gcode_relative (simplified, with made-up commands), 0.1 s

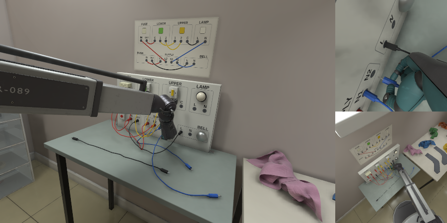R 779 69 849, 25 80 -55, 34 -60 -73, 0, tips 17 36 104, 19 59 104, 7 33 70, -8 29 64, -17 31 57. Base. Camera 239 -446 1191, 70 65 -29, 70 -71 8

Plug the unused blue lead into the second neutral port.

G91 G1 X0.3 Y0.4 Z0.0
M100 (middle) 0.0 0.0 1.6
M100 (ring) -0.6 0.8 1.0
M100 (little) 0.8 -0.1 1.1
